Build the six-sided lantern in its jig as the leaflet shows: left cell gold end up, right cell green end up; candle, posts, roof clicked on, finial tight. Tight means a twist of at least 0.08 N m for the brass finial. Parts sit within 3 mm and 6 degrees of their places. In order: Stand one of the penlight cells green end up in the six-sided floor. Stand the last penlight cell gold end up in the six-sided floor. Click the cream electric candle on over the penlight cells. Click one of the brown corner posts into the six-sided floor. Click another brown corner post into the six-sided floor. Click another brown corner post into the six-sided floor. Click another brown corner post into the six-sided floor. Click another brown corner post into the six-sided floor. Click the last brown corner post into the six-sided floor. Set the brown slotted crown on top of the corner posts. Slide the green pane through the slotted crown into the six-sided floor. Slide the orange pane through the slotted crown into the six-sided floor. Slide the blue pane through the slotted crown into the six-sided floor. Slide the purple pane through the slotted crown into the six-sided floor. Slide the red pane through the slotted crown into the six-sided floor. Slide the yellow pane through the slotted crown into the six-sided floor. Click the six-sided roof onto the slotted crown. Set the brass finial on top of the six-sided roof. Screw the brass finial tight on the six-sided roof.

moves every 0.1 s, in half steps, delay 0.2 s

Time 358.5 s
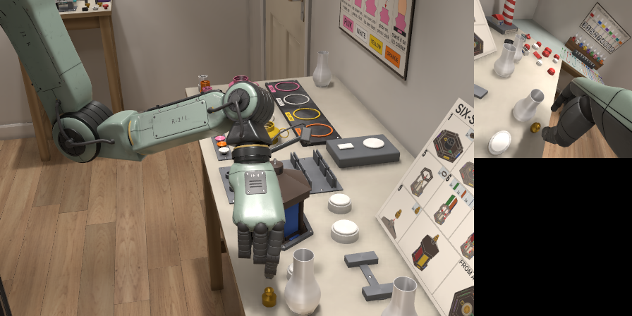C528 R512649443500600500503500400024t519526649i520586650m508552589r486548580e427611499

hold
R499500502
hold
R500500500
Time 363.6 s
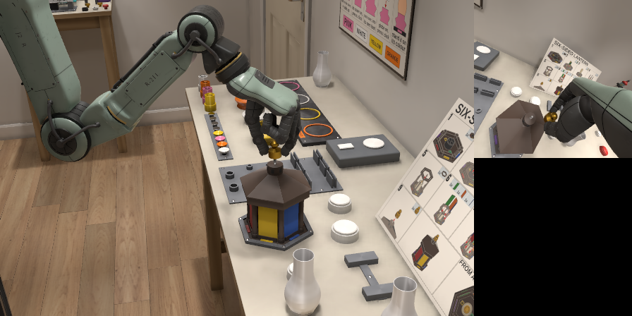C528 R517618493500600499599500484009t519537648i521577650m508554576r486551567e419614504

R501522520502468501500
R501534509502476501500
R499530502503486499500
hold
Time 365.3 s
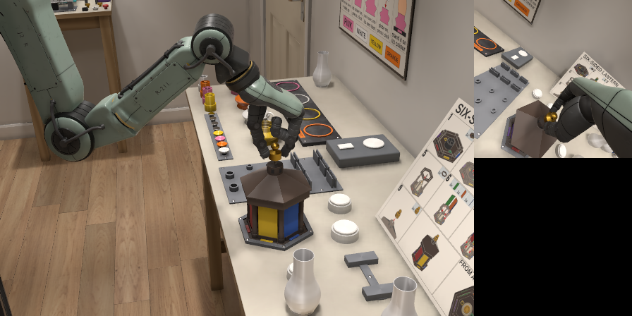C528 R518625501496600497598505518009t519537648i521577650m508554576r486551567e420613504

R500508500
R500506500
hold
hold
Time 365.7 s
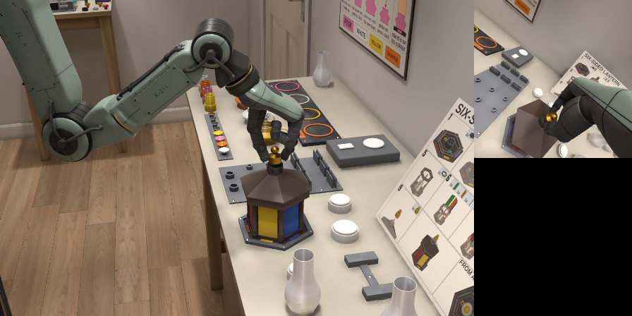C528 R518627501496600497598505518009t519537648i521577650m508554576r486551567e419614504

Rt501510498
Rt501503499i501497499m500500502r500500501
Rt500495500i500505500m500500503r500499502
Rt497496500i502504500m500500503r500499503
Rt491498500i508502500m500500503r500499503
Rt486504500i514496500m500500503r500500503
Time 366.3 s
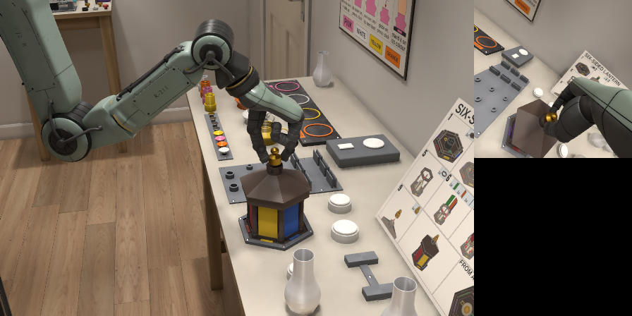C528 R518627501496600497598505518011t520536648i521578650m508554578r486551568e419614504

Rt485508500i515493500
Rt490509500i509492500m500500502r500500502
Rt498509499i501492499
Rt506510499i496490498
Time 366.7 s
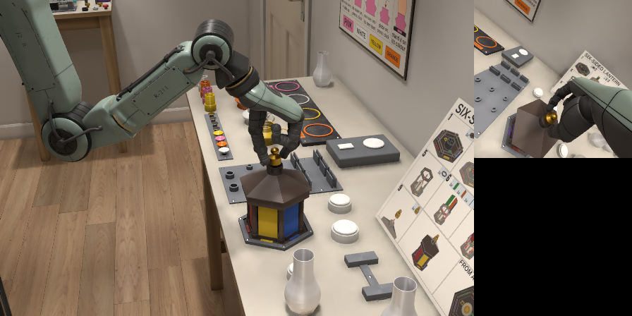C528 R518627501496600497598505518010t506537649i535577650m508554581r486550572e419614504

Rt509510499i494490498m500500501r500500501
Rt509505500i495493498
Rt509505500i495494498
Rt510504499i495494497m500500501
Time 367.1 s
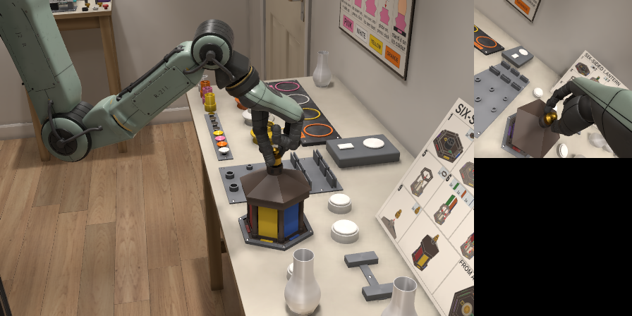C528 R518627501496600497598505518000t504545648i536570650m508554583r486550573e419614504

Rt511505498i495494497
Rt512505498i494494497
Rt512507498i493494497r500499501
Rt511508497i493493497
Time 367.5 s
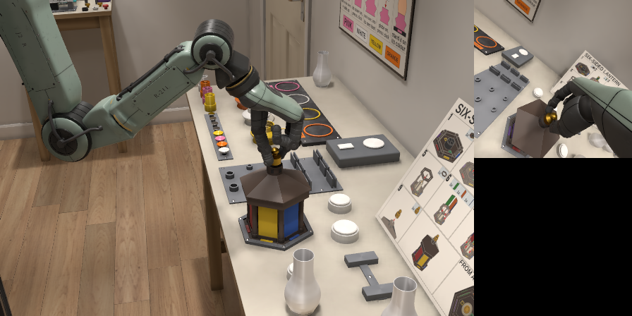C528 R518627501496600497598505518003t508541648i532572650m508554584r486550573e419614504

Rt510509497i494492497
Rt509510497
Rt503499500i498502500
Rt501496500i500505500
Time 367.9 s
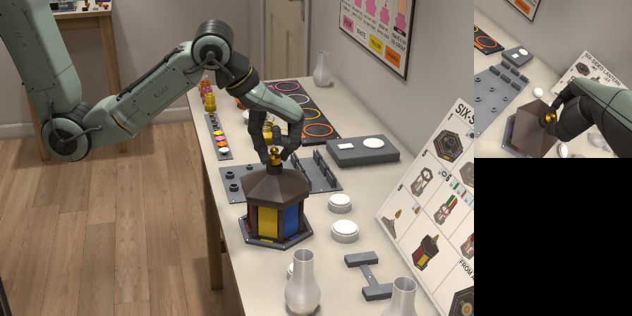C528 R518627501496600497598505518009t516537648i523576650m508554584r486549574e419614504

Rt499496500i501505500
Rt495498500i506502500
Rt488502500i511498500
Rt484507500i514493500
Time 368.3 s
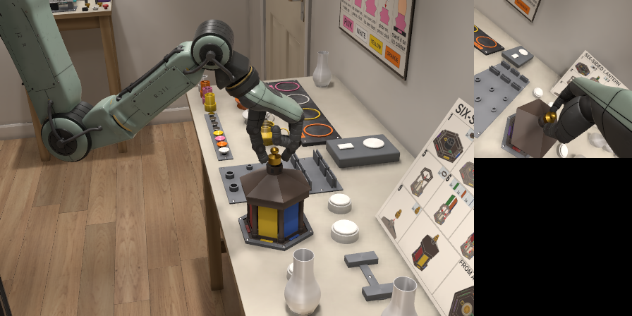C528 R518627501496600497598505518014t519534649i521580650m508554584r486549574e419614504

Rt487509500i512492500
Rt495509499i505492499
Rt504510499i498491499
Rt508510499i494489498
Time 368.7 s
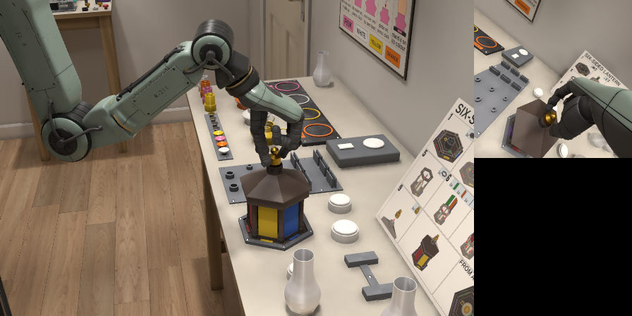C528 R518627501496600497598505518007t503538649i536575650m508554584r486549574e419614504

Rt509506500i495492498
Ri495493498
Rt509505499i495494497
Rt510504498i494494497
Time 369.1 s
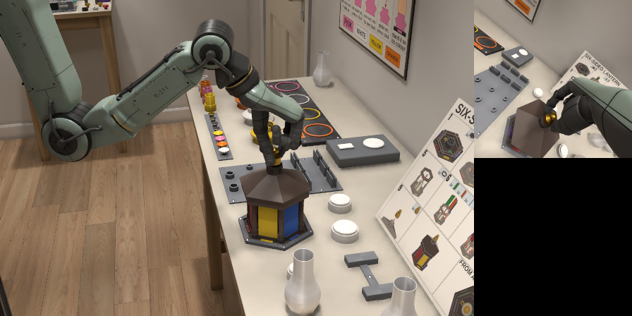C528 R518627501496600497598505518000t504545648i535570650m508554584r486549574e419614504

Rt512505498i494494497
Rt512506498i493494497
Rt512507498i494493497
Rt510509497i494492497
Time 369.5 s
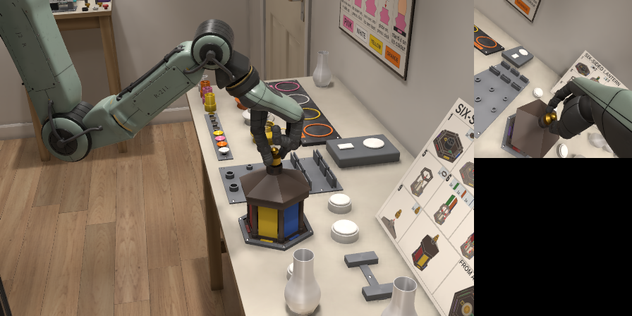C528 R518627501496600497598505518004t509541648i531573650m508554584r486549574e419614504

Rt509510497i496491497
Rt504500500i497501500
Rt502497500i499504500
Rt501495499i500505500
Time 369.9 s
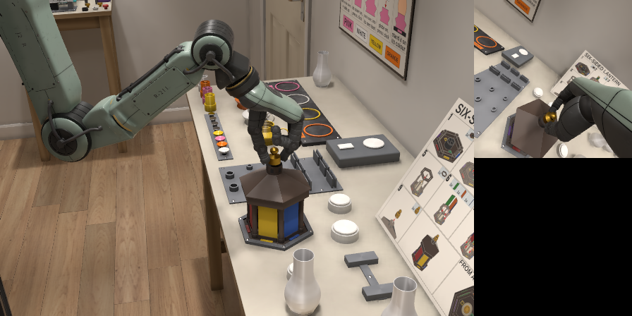C528 R518627500496600497598505518009t518537649i522576650m508554584r486549574e419614504

Rt497497500i503503500
Rt490500500i509500500
Rt485505500i514495500
Rt485509500i514492500
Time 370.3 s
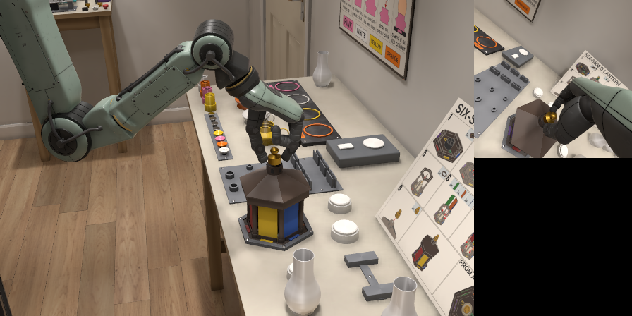C528 R518627501496600497598505518015t519533648i522581650m508554584r486549574e419614504

Rt492509500i508492500
Rt500510499i500491499
Rt507511499i495490498
Rt509510499i494490497
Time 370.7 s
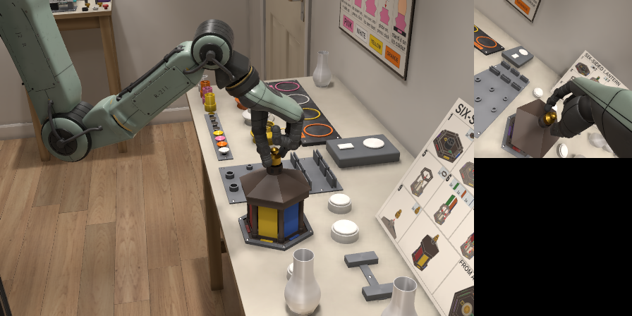C528 R518627501496600497598505518005t502540649i538574650m508554584r486549574e419614504

Rt509505500i495493498
Ri495494498
Rt510504499i495494497
Rt511504498i494494497
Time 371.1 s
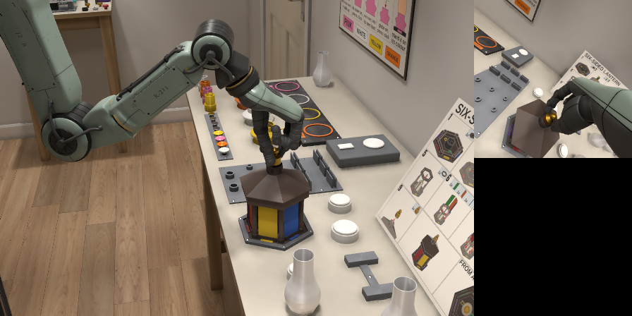C528 R518627501496600497598505518000t504545648i535570650m508554584r486549574e419614504

Rt512505498i494494497
Rt512506497i493493497
Rt512508497i494493497
Ri495492497
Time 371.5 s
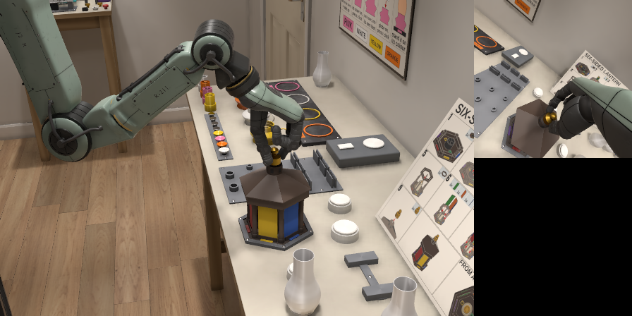C528 R518627501496600497598505518005t510540649i530574650m508554584r486549574e419614504

Rt508510497
Rt503498500i498503500
Rt501495500i499505500
Rt499496500i501505500
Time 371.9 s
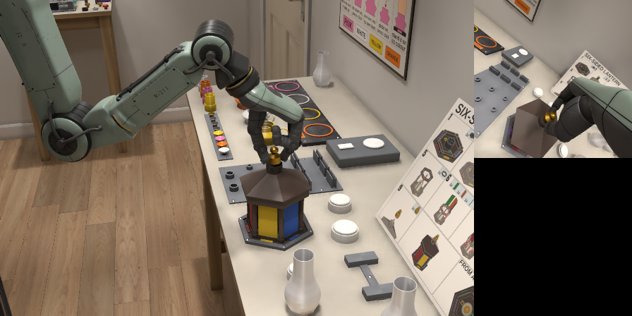C528 R518627500496600497598505518008t518537648i522576650m508554584r486549574e419614504

Rt493498500i506502500
Rt487503500i512497500
Rt484508500i514493500
Rt489509500i511491500
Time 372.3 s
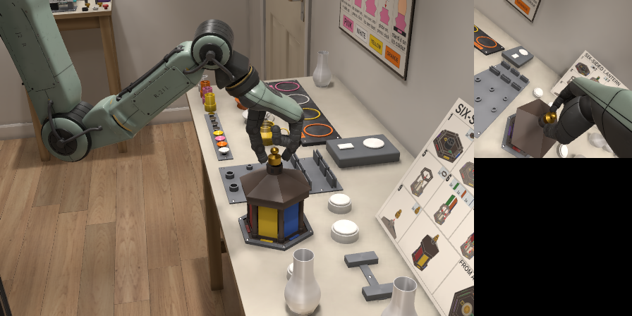C528 R518627501496600497598505518015t517533648i523581650m508554584r486549574e419614504

Rt497509499i504492499
Rt505510499i497490498
Rt509510499i494490498
Rt509506500i495493498
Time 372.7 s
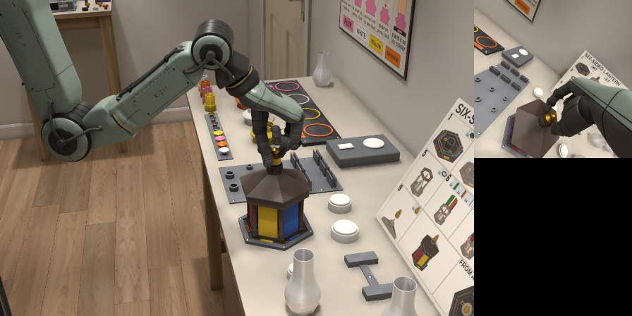C528 R518627501496600497598505518002t502542648i538572650m508554584r486549574e419614504

Rt508505500i495494498
Rt509504499
Rt510504498i494494497
Rt511505498i493494497
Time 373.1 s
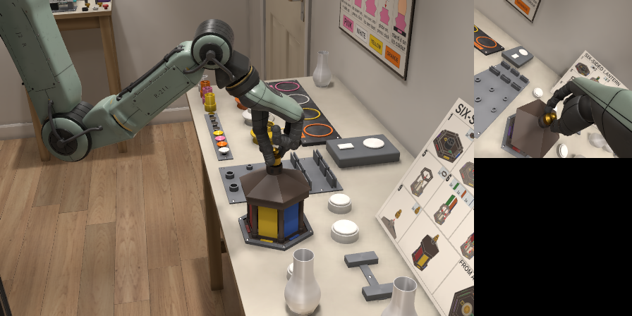C528 R518627501496600497598505518000t505544648i535571650m508554584r486549574e419614504

Rt512506498i493494497
Rt512507498i494493497
Rt511509497i495492497
Rt509510497i496491497
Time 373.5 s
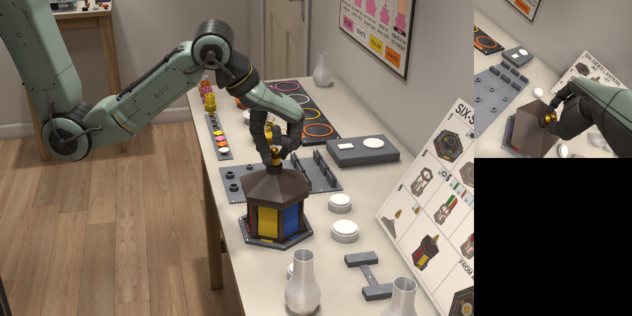C528 R518627501496600497598505518006t511539648i528575650m508554584r486549574e419614504

Rt503499500i497501500
R499500502t501496500i499504500
Rt500495500i500505500
Rt496497500i504503500
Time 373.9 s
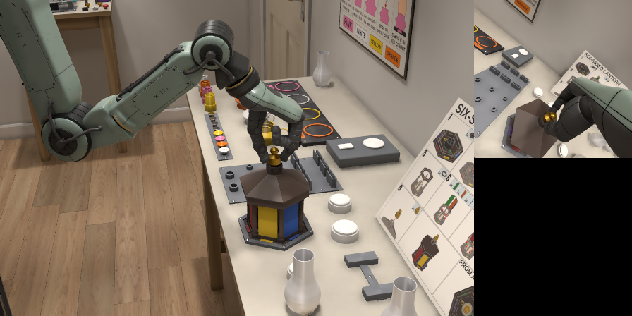C528 R518627500496600497598505518009t519537649i521577650m508554584r486549574e419614504

Rt489501500i510499500
Rt485506500i515494500
Rt486509500i514492500
Rt493509499i506492499
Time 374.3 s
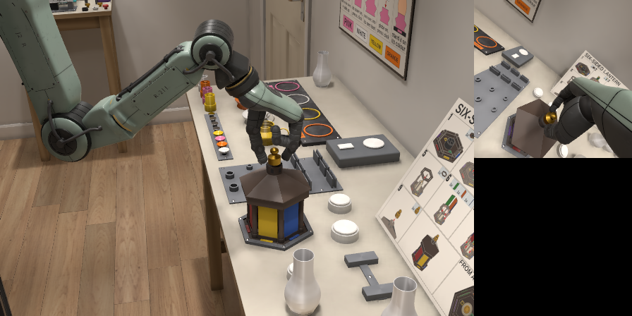C528 R517627501496600497598505518015t514533649i525581650m508554584r486549574e419614504

Rt502510499i499491499
Rt508511499i494489498
Rt510507500i495492498
Ri495493498
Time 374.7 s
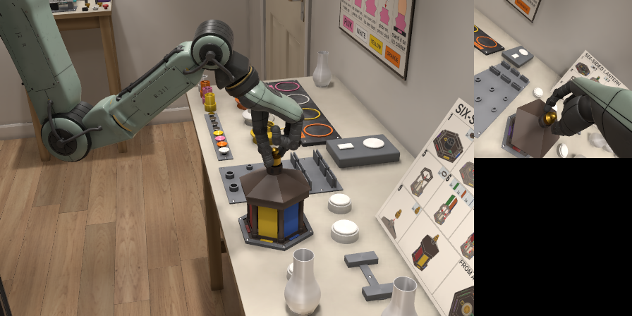C528 R517627501496600497598505518000t502543648i537571649m508554584r486549574e419614504

Rt509505499i495494497
Rt510504499i495494497
Rt511505498i494494497
Rt511505498i493494497
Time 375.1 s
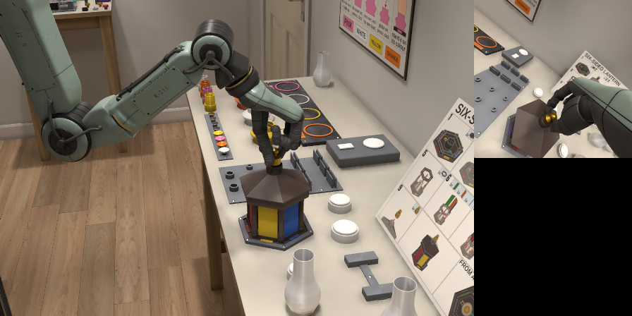C528 R518627501496600497598505518000t505544649i534571650m508554584r486549574e419614504

Rt512506497i493493497
Rt511508497i494492497
Rt510509497i496491497
Rt505500500i497501500
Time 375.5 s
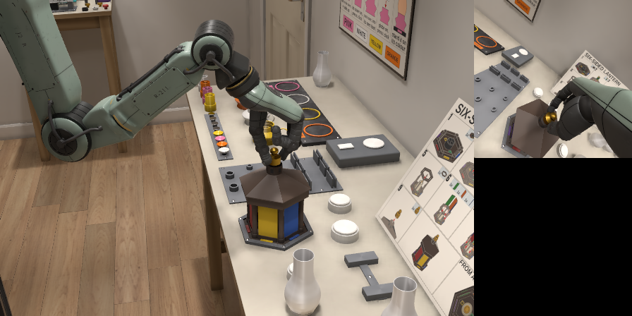C528 R518627501496600497598505518007t512539648i526575650m508554584r486549574e419614504

Rt503498500i498503500
Rt501496500i499505500
Rt499497500i502504500
Rt492499500i508501500
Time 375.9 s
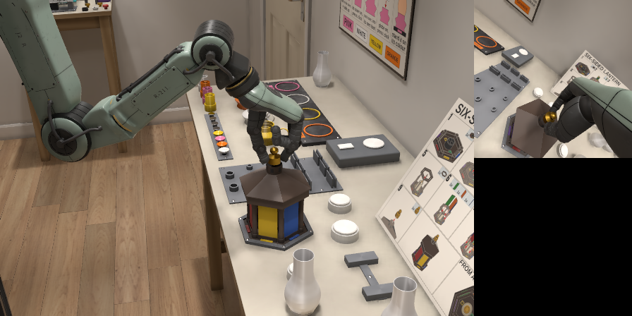C528 R518627500496600497598505518011t519536649i521578650m508554584r486549574e419614504

Rt486504500i514496500
Rt484508500i514492500
Rt490509500i509491500
Rt499509499i502491499
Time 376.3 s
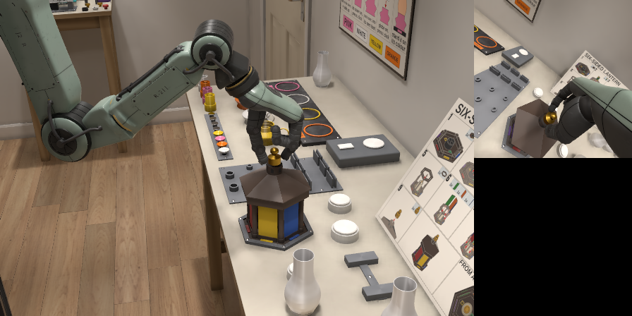C528 R517627501496600497598505518014t511534649i529580650m508554584r486549574e419614504

Rt506510499i496490498
Rt509510499i494490497
Rt509505500i495493498
Ri495494498
